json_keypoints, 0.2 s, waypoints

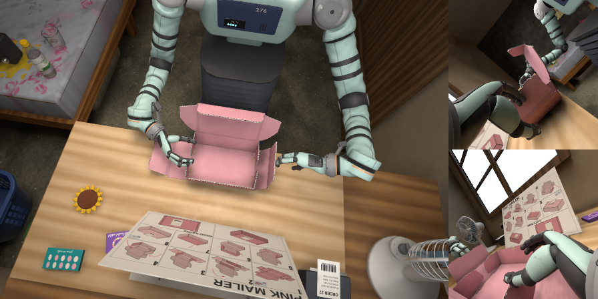R 516 -112 832, -5 98 -20, 99 7 11, 52, tips 16 8 105, 17 73 106, 4 72 105. L 523 182 851, 0 -46 -89, 1 89 -46, 49, tips 13 -8 104, 17 -70 105, 3 -69 105. Base. Camera 820 -4 1600, -39 -1 -92, -14 99 5
{"right": {"points": [522.3, -229.3, 856.2, 480.7, -114.6, 827.8, 551.9, -109.3, 835.7], "thumb": [16.0, 8.1, 104.7], "index": [17.5, 72.7, 105.6], "middle": [3.8, 72.3, 105.4]}, "left": {"points": [523.0, 237.4, 958.1, 523.1, 212.9, 835.8, 522.7, 152.0, 867.2], "thumb": [13.0, -8.2, 104.3], "index": [17.2, -69.5, 105.0], "middle": [3.4, -69.3, 105.0]}, "base": [0.0, 0.0, 0.000]}

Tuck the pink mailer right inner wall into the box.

{"right": {"points": [523.0, -229.1, 854.4, 477.4, -115.4, 824.7, 554.4, -108.9, 832.8], "thumb": [5.3, 2.1, 103.7], "index": [17.3, 73.1, 105.8], "middle": [2.4, 72.5, 105.4]}, "left": {"points": [524.5, 205.5, 955.1, 524.1, 174.5, 834.2, 523.5, 115.0, 869.1], "thumb": [12.9, -8.5, 104.3], "index": [17.1, -69.7, 105.0], "middle": [3.5, -69.4, 104.8]}, "base": [0.9, 0.1, 0.000]}
